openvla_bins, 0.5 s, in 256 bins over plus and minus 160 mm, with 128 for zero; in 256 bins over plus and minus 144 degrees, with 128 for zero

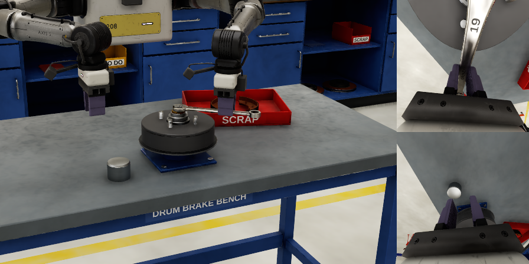R -254 -59 1540, -1 93 36, -41 -34 85, 30. L 74 -60 1631, -1 93 37, 23 -36 90, 19. Base. Camera 682, 1 -93 -36

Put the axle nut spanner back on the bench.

128 128 128 128 128 128 81 126 130 123 128 130 129 0 128 128 128
